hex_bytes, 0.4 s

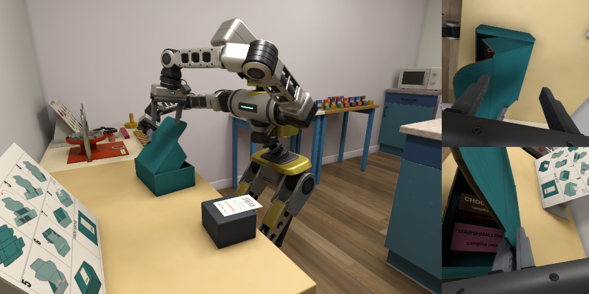R -294 285 1016, 13 49 -86, -59 -66 -46, 5. L -194 173 877, -21 98 7, -84 -14 -53, 74. Base. Camera 432, 0 29 96, 100 2 0

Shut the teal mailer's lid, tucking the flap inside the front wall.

800800800800800800FFF4937868FE9A2A12771547800800800
